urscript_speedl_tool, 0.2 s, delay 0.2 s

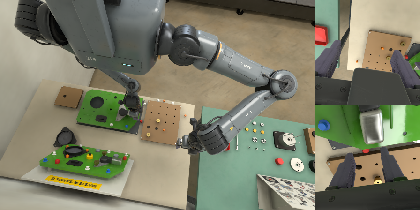R -76 1042 382, 7 100 -2, 16 0 99, 47. L 190 815 141, 0 100 0, -99 0 17, 94. Base. Camera 1135, 5 92 40, 100 -5 0

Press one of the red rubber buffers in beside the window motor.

speedl(in_tool([-0.009, -0.002, 0.047, 0.00, 0.03, 0.00]), a=5) # right
rq_move(128) # right
speedl(in_tool([0.000, 0.000, 0.000, 0.00, 0.00, 0.00]), a=5) # left
rq_move(0) # left
set_base([0.000, 0.000, 0.00])
